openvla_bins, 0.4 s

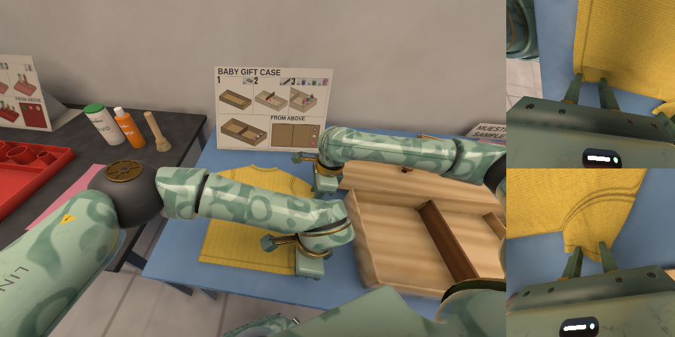R 199 82 573, 0 67 74, 14 -73 67, 31. L 113 226 443, 0 66 75, 15 -74 66, 31. Base. Head -18 48. Camera 495, 0 -67 -74

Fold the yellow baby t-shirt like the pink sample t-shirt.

128 128 128 128 128 128 94 127 132 125 128 129 127 93 128 128 128 128 128
